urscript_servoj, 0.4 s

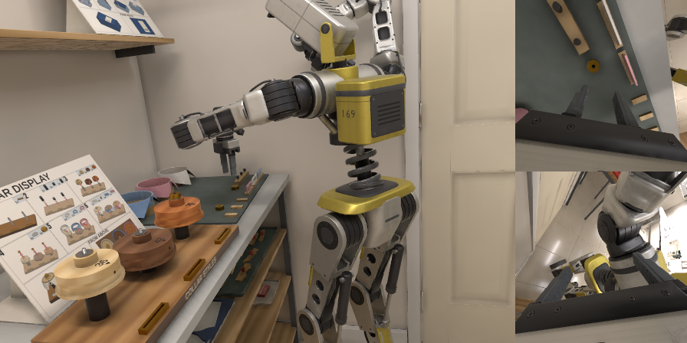R joints 163 20 -139 117 -4 108 144, 176 -161 393, -72 -24 -65, -69 19 70, 110. L joints 72 36 -77 93 76 -93 146, 473 161 94, 0 0 -100, -100 -3 0, 45. Torso joints 453. Base. Camera -804 872 467, 81 -53 -26, -57 -82 -11
servoj([2.8382, 0.3489, -2.4299, 2.0476, -0.0670, 1.8889, 2.5151]) # right
rq_move(0) # right
servoj([1.2545, 0.6351, -1.3414, 1.6214, 1.3191, -1.6227, 2.5483]) # left
rq_move(151) # left
set_torso([0.453])
set_base([0.000, 0.000, 0.0000])

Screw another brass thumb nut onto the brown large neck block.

servoj([1.2194, 0.5071, -1.3561, 1.4643, 1.2574, -1.5751, 2.6403]) # left
